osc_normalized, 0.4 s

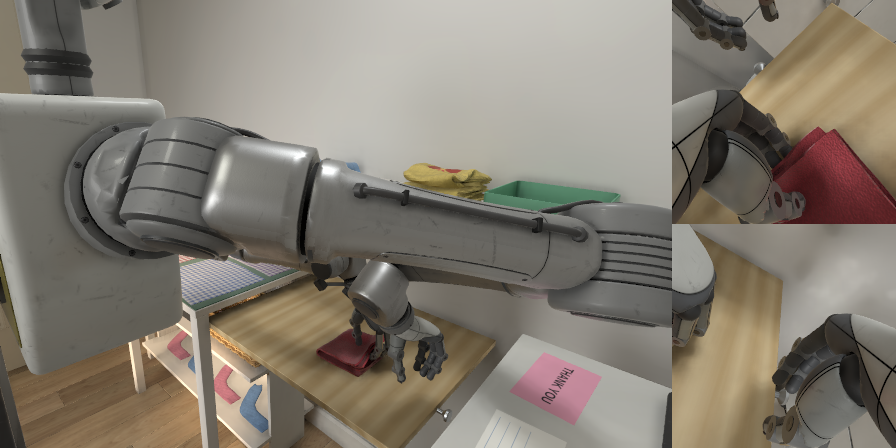R 498 -238 815, 0 1 -100, 96 -27 0, 32, tips 15 27 134, 25 75 136, 7 75 135, -12 76 131. L 557 -82 765, 11 21 -97, -6 98 21, 32, tips 15 -27 134, 25 -75 136, 7 -75 135, -12 -75 132. Base. Camera -69 -563 1299, 70 66 -29, 69 -72 2

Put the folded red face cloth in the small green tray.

[-0.003, 0.001, 0.000, 0.000, 0.000, 0.000, 0.38, 0.000, 0.000, 0.000, 0.000, 0.000, 0.000, 0.000, 0.000, 0.000, 0.000, 0.000, 0.000, -0.001, -0.067, 0.000, -0.039, -0.013, -0.001, 0.39, 0.000, 0.000, 0.000, 0.000, 0.000, 0.000, 0.000, 0.000, 0.000, 0.000, 0.000, 0.000, 0.000, 0.000, 0.000]
